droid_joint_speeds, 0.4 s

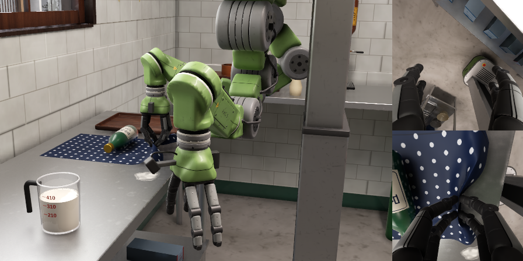R joints -14 -41 85 69 119 149 -47, 399 -121 42, 0 -1 -100, -100 1 0, 0, tips 18 -5 147, 18 11 147, -18 9 149, -18 -7 149. L joints 83 -42 92 69 105 165 147, 121 520 84, 0 0 -100, 57 -82 0, 126, tips 18 74 147, 18 -74 147, -18 -74 147, -18 74 147. Torso joints 664. Base. Camera -72 1331 484, 22 -94 -26, -97 -23 2

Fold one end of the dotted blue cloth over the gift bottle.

[0.01, 0.01, 0.12, -0.10, -0.07, 0.08, -0.07, 1.00, 0.000, 0.030, -0.016, 0.000, -0.045, -0.022, 0.000, -0.039, -0.027, 0.000, 0.042, -0.026, 0.00, 0.00, 0.00, 0.00, 0.00, 0.00, 0.00, 0.00, 0.000, 0.000, 0.000, 0.000, 0.000, 0.000, 0.000, 0.000, 0.000, 0.000, 0.000, 0.000, 0.000, 0.000, 0.000, 0.000]
